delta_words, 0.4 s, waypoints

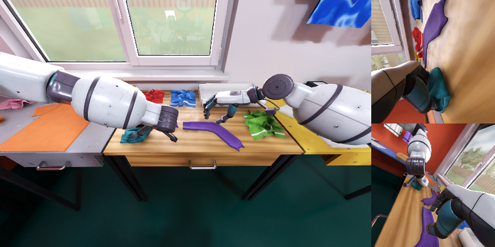R 127 358 437, -32 94 12, -88 -34 33, 36, tips 21 29 153, 30 86 154, 6 86 154. L -256 434 419, -82 55 -15, 13 -9 -99, 26, tips 22 -35 153, 30 -81 155, 6 -80 155. Base. Head 0 42. Camera 1225, 0 67 74, 100 0 0

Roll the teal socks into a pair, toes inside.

R right 0 close 1t500500500i500500500m500501500 L left 1 up 9 near 2 tipaway 6 ccw 1 tipright 25 close 1t500499500i500500500m500500500 B500500500
